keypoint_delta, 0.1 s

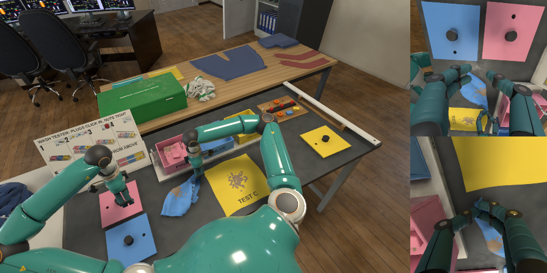R -103 804 556, 0 100 -1, 35 -1 -94, 0, tips 0 -7 143, 12 7 145, -12 7 145. L -350 679 381, 0 100 0, -43 0 90, 26, tips 0 22 145, 12 -20 146, -12 -20 146. Base. Camera 850, -6 71 70, 100 9 0

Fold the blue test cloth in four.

R499498499500501500500501500t500504498i500496498m500496498 L499500500500500504503500496t500500500i500500500m500500500
